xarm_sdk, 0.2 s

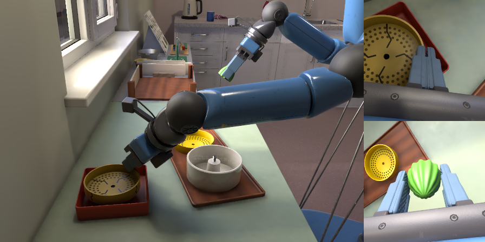R 439 -207 881, 58 1 -81, -21 -96 -17, 47. L 728 135 770, 50 -45 -74, -65 -76 3, 2. Camera 675 752 1150, -9 -91 -41, -100 9 2
right.set_servo_cartesian([438.8, -206.7, 881.4, -168.4, -34.0, -19.1])
right.set_gripper_position(425)
left.set_servo_cartesian([727.9, 134.7, 769.5, 178.0, -42.4, -39.1])
left.set_gripper_position(18)

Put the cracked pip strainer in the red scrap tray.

right.set_servo_cartesian([438.7, -206.8, 881.6, -168.3, -34.0, -19.1])
right.set_gripper_position(335)
left.set_servo_cartesian([728.7, 133.9, 751.1, 178.2, -42.4, -39.1])
left.set_gripper_position(3)
